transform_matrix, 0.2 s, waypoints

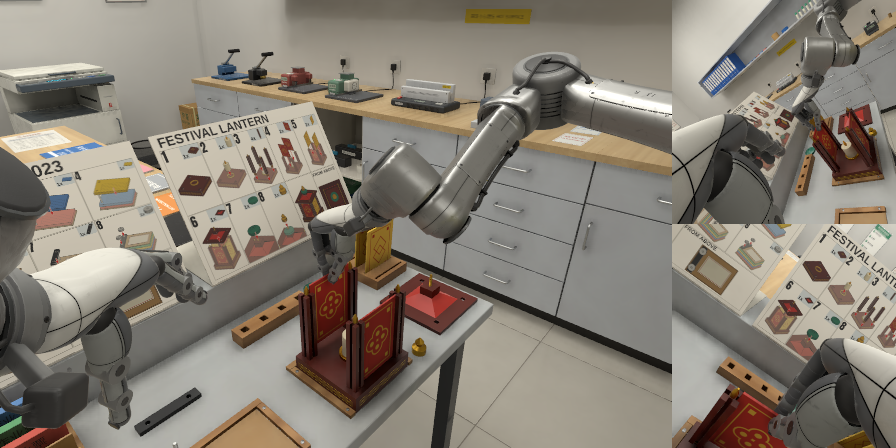R 636 20 175, 7 1 -100, 100 -1 7, 0, tips 17 44 134, 18 56 135, 7 48 68, -11 47 60. L 522 352 303, 17 -29 -94, -48 81 -34, 104, tips 9 10 133, 25 -112 135, 6 -113 135, -11 -113 131. Base. Camera 187 463 584, 63 -64 -45, -72 -69 -2
right matrix: 0.005 0.997 0.074 0.636 1.000 -0.006 0.009 0.020 0.009 0.074 -0.997 0.175; gripper: 0.000; thumb: 0.017 0.044 0.134; index: 0.018 0.056 0.135; middle: 0.007 0.048 0.068; ring: -0.011 0.047 0.060
left matrix: -0.863 -0.476 0.171 0.522 -0.506 0.812 -0.292 0.352 0.000 -0.339 -0.941 0.303; gripper: 0.104; thumb: 0.009 0.010 0.133; index: 0.025 -0.112 0.135; middle: 0.006 -0.113 0.135; ring: -0.011 -0.113 0.131
base: 0.000 0.000 0.000

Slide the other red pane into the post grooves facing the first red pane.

right matrix: 0.005 0.997 0.076 0.635 1.000 -0.005 0.011 0.021 0.011 0.076 -0.997 0.161; thumb: 0.020 0.074 0.119; index: 0.024 0.026 0.118
left matrix: -0.863 -0.476 0.171 0.522 -0.506 0.812 -0.292 0.352 0.000 -0.339 -0.941 0.304
